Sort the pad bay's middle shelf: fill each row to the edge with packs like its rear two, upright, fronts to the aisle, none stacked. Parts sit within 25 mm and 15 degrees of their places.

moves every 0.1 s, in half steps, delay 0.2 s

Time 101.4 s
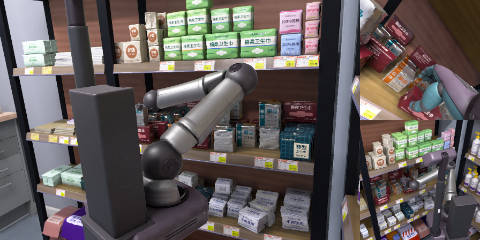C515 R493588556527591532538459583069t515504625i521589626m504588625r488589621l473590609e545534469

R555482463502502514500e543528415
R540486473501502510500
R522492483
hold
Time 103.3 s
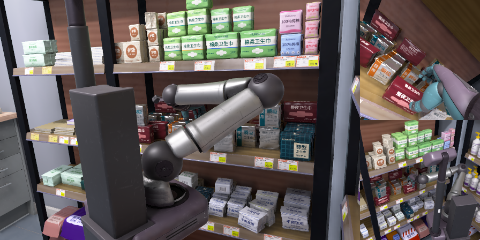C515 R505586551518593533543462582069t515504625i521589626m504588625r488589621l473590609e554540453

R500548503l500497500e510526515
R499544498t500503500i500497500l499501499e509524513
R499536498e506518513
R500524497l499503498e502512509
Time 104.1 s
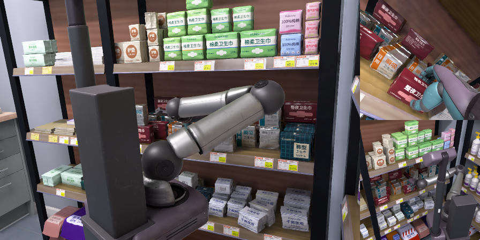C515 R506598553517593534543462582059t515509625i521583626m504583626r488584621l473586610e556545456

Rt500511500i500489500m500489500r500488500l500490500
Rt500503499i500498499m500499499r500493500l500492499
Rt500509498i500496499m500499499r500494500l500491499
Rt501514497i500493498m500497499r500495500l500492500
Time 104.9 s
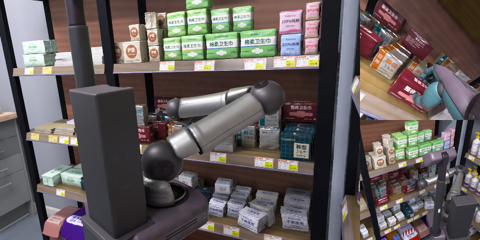C515 R506598553517593534542462582029t516526623i521569625m504570625r488569622l473570609e556545456

R500466497i500495500m500497500r500496500l500498500
R500474497i500495499r500496500l500497500
Rt500506499r500495500l500497500
Rt499504499i500496499m500498500l500497500
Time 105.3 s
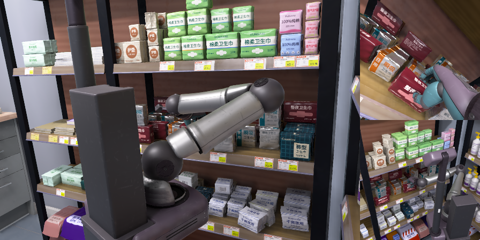C515 R506593553517593534542462582026t516527624i521568625m504568625r487567622l472567610e555543455

Rt499503500i500497500m500499500r500496499
Rt499502500i500498500
Rt499502500
Rr500497499l500499500
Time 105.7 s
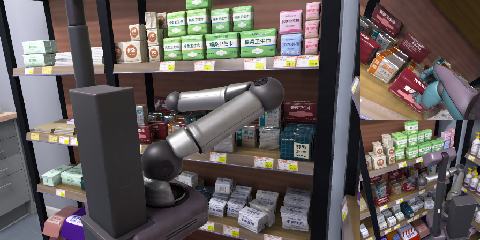C515 R506592553517593534543462582027t516525624i521567625m504566625r487564622l472564610e555543454

R495496491
R491496481501498502500
R484496463503496503500
R480498446504492505500t500503499e514514461
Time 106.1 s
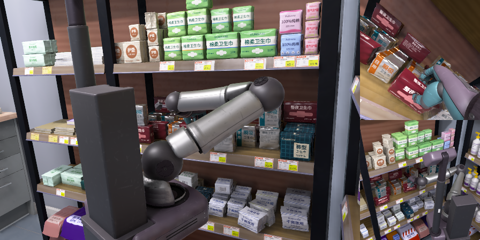C515 R506592552517593534542462582028t516524625i521567625m504566625r487563622l472564610e555542454

R482498433505490503500
R493500427505490503500i500499500
R511500427507490502500
R534502429506492500500
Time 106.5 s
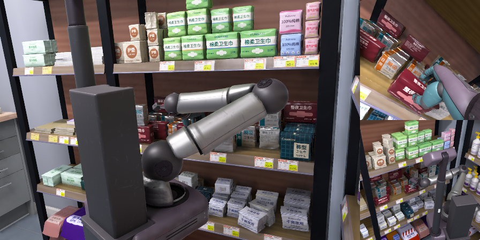C515 R503592544514592537540461583029t516523625i521567625m504566625r487563622l472564610e557545446

R559502433504494499500
R581502435502494496500t499504500e505570340
R598500436500496494500
R607502437502498493500
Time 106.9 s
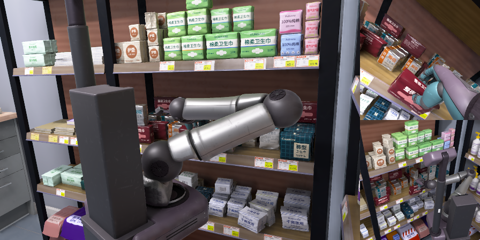C515 R509592532512591540536459584029t516523625i521567626m504566625r487563622l472564610e560553423

R609502440499500493500
R609504443499500493500l500499500
R612502446498500494500
R613502447496500495500
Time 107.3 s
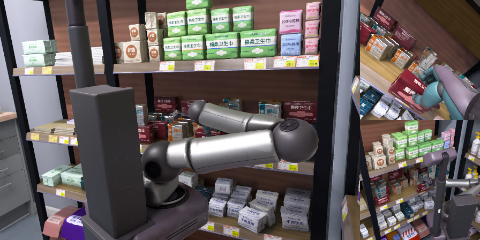C515 R527593522515591540533458584030t515522625i521567626m504566625r487563622l472564610e553564396

R608500454495500497500
R602498465493500498500e464516449
R588496485494500500500
R576496506493498501500
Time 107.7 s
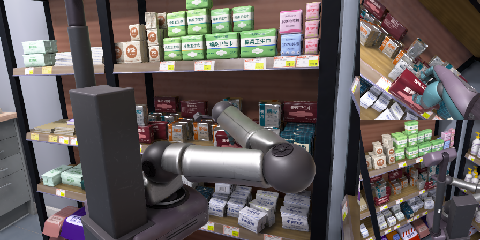C515 R545594513517591538532459585030t515522625i521567626m504566625r487563622l472563610e544569382

R562496526494498502500
R549496542495498504500
R538496547498498504500
R526500546498498504500e533498548
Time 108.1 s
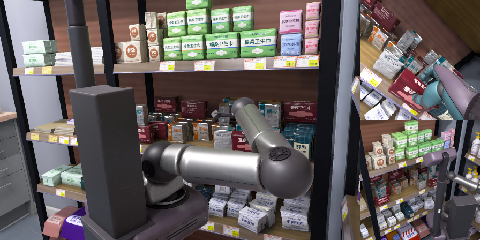C515 R558593514515593534532462587030t515522625i521567626m504566625r487563622l472563610e547568385

R517506535
R508516522500500503500
R504520510
R498520504
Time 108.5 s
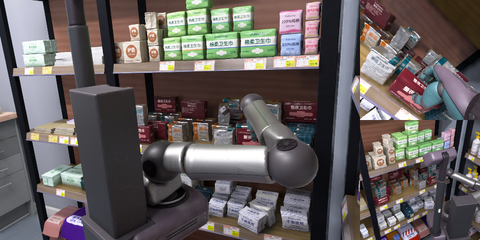C515 R563594521513593533532464588029t515523625i521567626m504566625r487563622l472563610e551568391

R498514501t500502500i500500499m500502501r500501500l500502500
R497508500t500495500i500508500m500509501r500510501l499512501
Rt500488499i500515500m500516500r500520500l500518501
Rt500488499i500515500m500515500r501516500l501519500
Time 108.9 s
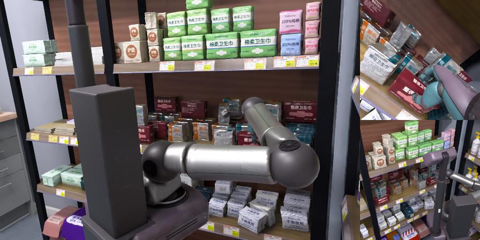C515 R564597522512593534532464588031t515522625i521568625m504567625r487564622l472564610e552569392

Rt500490499i500511499m500510499r501512499l501513499
Ri500505500m500505500r500506499l500508498
Rt500498500
Rr500502500
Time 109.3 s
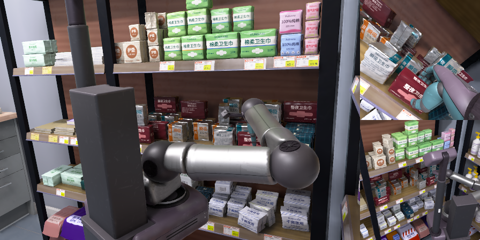C515 R564597522512593534532464588060t515509624i521584625m504584625r488583622l473585610e552569392

Ri500499500
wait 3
R499488498
R497478500t500494500i500506500m500506500r500506500l501502500
R494466500l501503500
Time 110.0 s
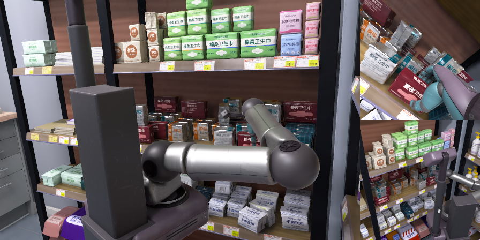C515 R564597522512593534532464588062t515508624i521585626m504585625r488586622l472588609e552569392

R490462501500504500500
R478458506501514504500l500502499
R465456512504526507500l500502499e500450521
R447450525509542511500e505434546
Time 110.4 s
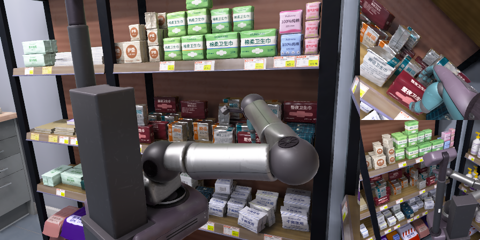C515 R563592522512593534533464587073t515503624i521590626m504591625r488591622l473591609e551565392

R435446538512552511500l499503499e510418573
R428442557519562510500e513400610
R428440573525566507500e509390648
R429442586530568504500e497386677
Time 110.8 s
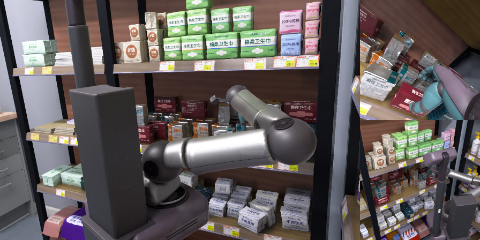C515 R555584527515593534555463575074t515502624i521591626m504591625r488591622l473590609e553552403

R431444589531566499500e477390694
R431452586530562498500e460404696
R435458580529558496500e448426690
R447468580528554499500
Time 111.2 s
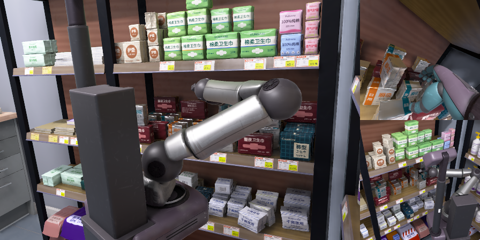C515 R544575541528587540579455542074t515502624i521591626m504591625r488591622l473591608e551534434

R460478579528550502500e436464656
R479486576528546505500e435470627
R492492567526540506500e439476600
R500498552522530504500e451484572
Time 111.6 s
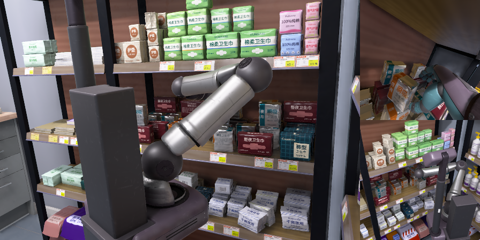C515 R537570556541580543587451508074t515502624i521591626m504591625r488591622l473591608e542526461

R504502536517520504500e465492549
R504502520510512502500e481496527
hold
hold
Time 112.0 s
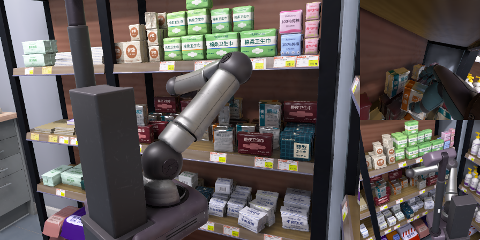C515 R537570565547576545588454487074t515502624i521591626m504591625r488591622l473591608e535524471

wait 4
R502498496
hold
hold
hold
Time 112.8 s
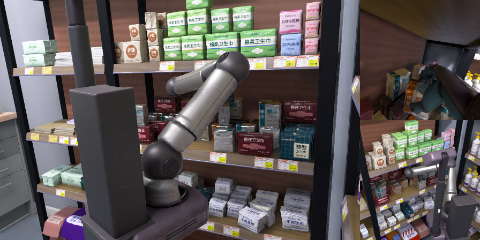C515 R537570566547576545588454485074t515502624i521591626m504591625r488591622l473591608e535524472

hold
R503498492503500503500
R508498485504500507500
R510504484504500510500
R508514488502500511500t500505500i500496500m500495500r500495500l500496501
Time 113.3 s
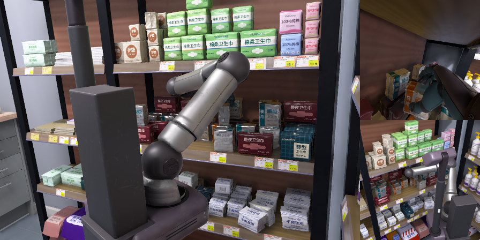C515 R538570565546576546588456485074t515502624i521591626m504591625r488591622l473591608e535524470

R506524492501500510500
R503530495502500509500t500505500i500496500m500495500r500495500
R502528496t500503500i500499500m500499500
R500524497t500508500i500496500m500498500
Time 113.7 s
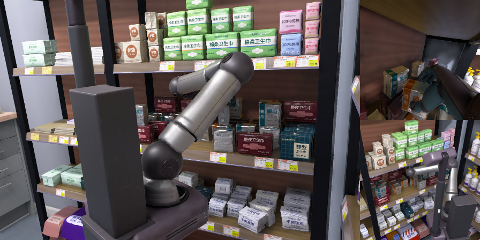C515 R539573564541578547591461484065t515507624i521587626m504586625r488587622l473584610e537525468

R500516497t500502500i500499500m500499500
Rt500499500i500499500
hold
Rt500506500i500494500m500494500r500494500l499501499
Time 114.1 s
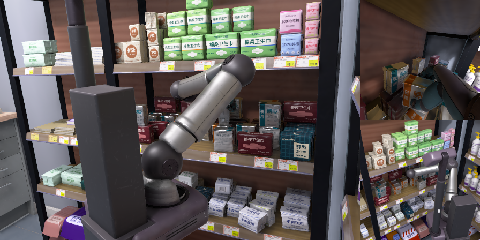C515 R539577564541578547591462484060t515510624i521585626m504585625r488586622l474584611e538526469

Rt500512500i500488500m500488500r500488500l499495499
Rm500488500r500488500
Rt500503500i500499500m500499500r500494500l499494498
Rt500508499i500497499m500499499r500496500l499494499
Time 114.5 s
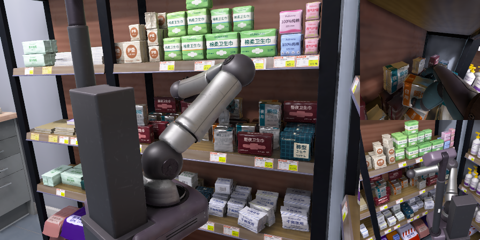C515 R539577564540578547591462484045t515516625i521577626m504575626r488576622l473579611e538526469

Rt501513498i500494499m500498499r500496500
Ri500492499
R500490497t501511498l500498500e504504499
R499482496t500510498i500494499m500497499r500497500l500497500
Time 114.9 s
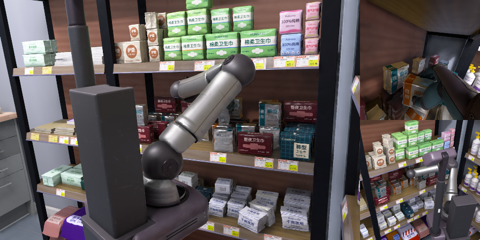C515 R539577564540578547591462484038t515521624i521574625m504574625r488572622l472573610e538526469

R499476496t500510498i500494499r500497500
R500476497m500497500
R500482497r500497499
Rt501510498i500495499m500497500l500499500
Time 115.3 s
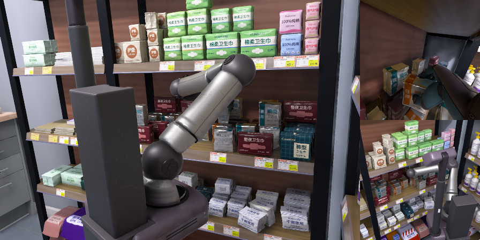C515 R539574563541578547591462484034t515523624i521572625m504572624r487570622l472571610e538526468

Rr500497500
Ri500495500
Rl500499500
Rt500508499r500497499
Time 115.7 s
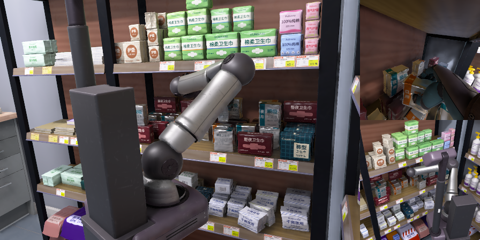C515 R539573564540578547591462484032t515524624i521571625m504571625r487569622l472570610e538525468

Rt500506499l500498500
R493496495499496498500t500505500i500497500r500497499
R485492495497492497500t500504500i500498500m500499500r500497500
R470490489496484493500t500503500
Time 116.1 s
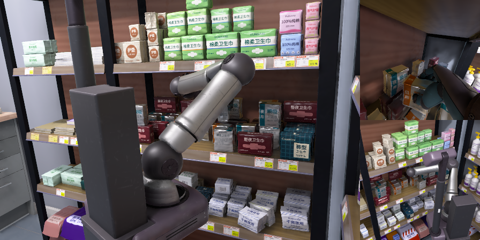C515 R539573563540578547591462485033t515523624i521570625m504570625r487568622l472568610e538525468

R453490485494476490500r500497500l500499500
R435490477493464485500e495482470
R417494471491454487500t500504499e499482459
R410500464492446491500i500499499e508486445
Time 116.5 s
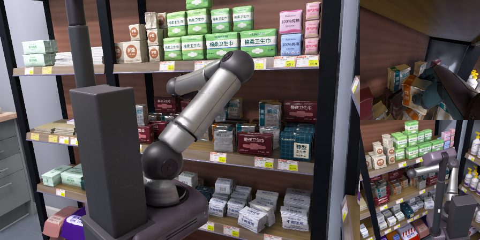C515 R531571562538578550590457498035t515521625i521571626m504570625r487567622l472567610e536522465

R408506461492442497500e520496438
R412516460494440502500i500499500
R418526460494438508500
R422532462495438510500
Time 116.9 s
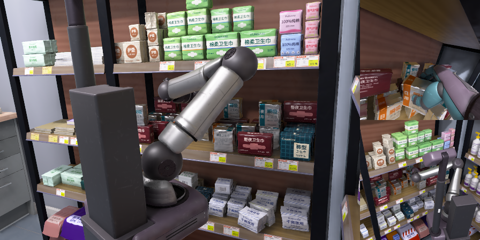C515 R516572557524579556584454528036t515520625i521571625m504570625r487567622l472567610e539521455

R426536466495436510500t500504500
R427540476499436508500
R426546485502438509500e560578472
R423548500507440505500
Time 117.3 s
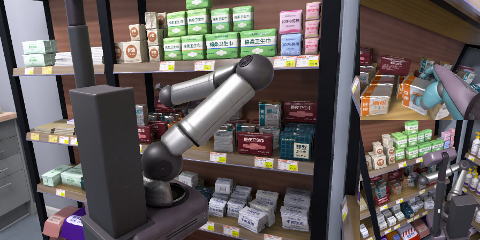C515 R502579552499581558570459558037t516519625i521571626m504570625r487567622l472567610e548529445

R420550514511444504500
R423548524513450502500
R430544529511460501500
R444538527511468501500
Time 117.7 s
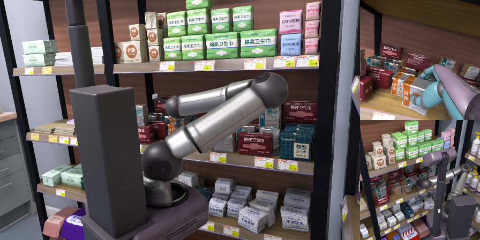C515 R488587554478578558549457576037t516519625i521571626m504570625r487567622l472567610e556542447

R457532527510476499500
R474530522507486499500
R489528518504492499500
R498526513
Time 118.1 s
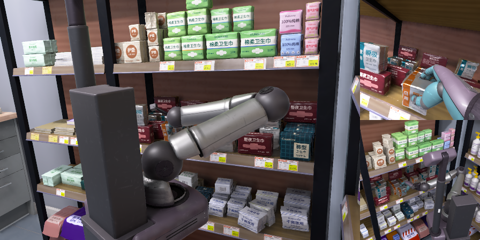C515 R480593559469575558536453580037t516519625i521571626m504570625r487566622l472567610e559552455

R502520509
R502514506t499503500i500501500m500501501r500501500l500502500
Rt499497500i500506500m500508501r500509500l500510501
R500502500t499491499i500512500m500514500r501515500l499518500
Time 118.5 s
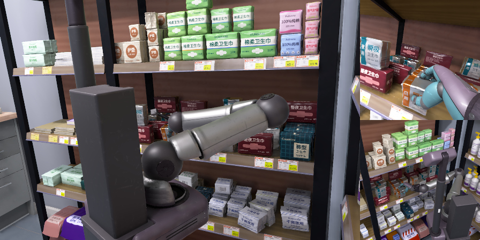C515 R480597561468575558535452581037t516519625i521572626m504570625r487567622l472567610e560556458

Rt500489499i500512500m500514500r501512500l500516500
Rr500512499l501509499
Rl501505499
hold
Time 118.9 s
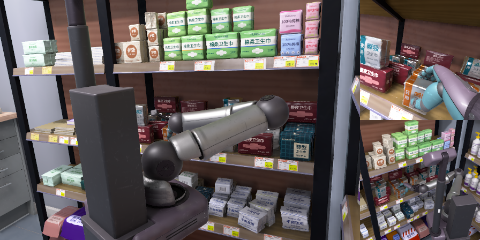C515 R480597561468575558535452581061t515509624i521585626m504585626r488582622l472585610e560557458

hold
hold
hold
R500490497
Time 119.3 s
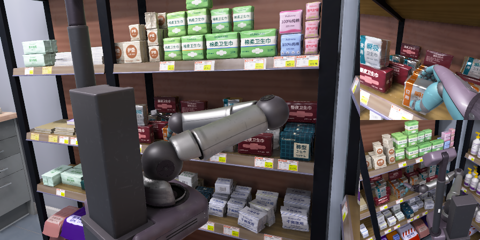C515 R480597561468575558535452581063t515507624i521585626m504586626r487586621l472588609e560557458

R500478497
R500468497
R499464498l500501500
R492462499498500501500
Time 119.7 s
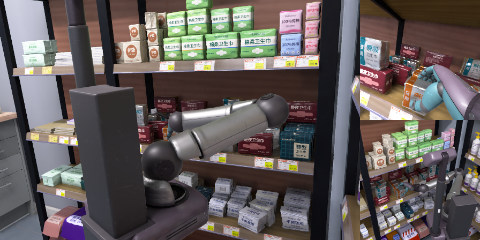C515 R480595561468575558535452581063t515507624i521585626m504586626r487586621l472588609e559555457

R483458502495500504500e482452500
R471456509491500505500e469440513
R459456520487500509500
R455462534484500509500
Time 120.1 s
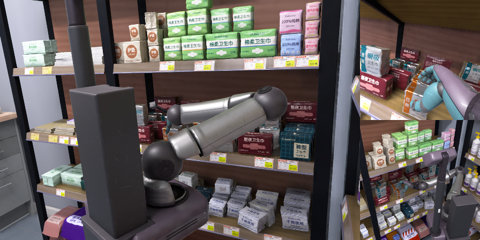C515 R478588562467576556536455582064t515507624i521585626m504586626r487586621l472589609e557547457

R457468548484502509500
R460482567482502507500
R460494585482502507500
R462504599482502507500
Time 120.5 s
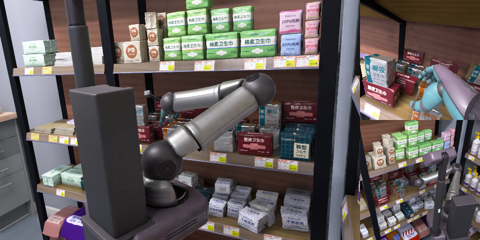C515 R470583570463579549538465585064t515507624i521585626m504586626r487586621l472589609e550539466

R464510602482504507500
R468510594484504506500
R473510579488504505500
R479508558493502504500
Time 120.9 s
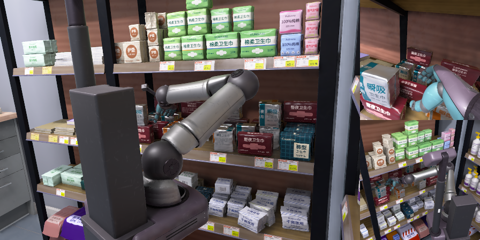C515 R464585587460582541541476588064t515507624i521585626m504586626r487586621l472589609e541539481

R486506539494502502500
R491504521
hold
hold
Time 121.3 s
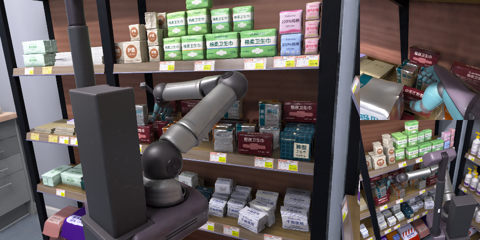C515 R461586595459583538542481589064t515507624i521585626m504586626r487586621l472589609e536540489

hold
R496502498497500503500t500501500i500501500r500498500l500498500
R493506498491498505500t500506500i500499499m500498499
R494518500488498505500t500502500e500518513
R497528500491500505500t500505500i500498500e502522514
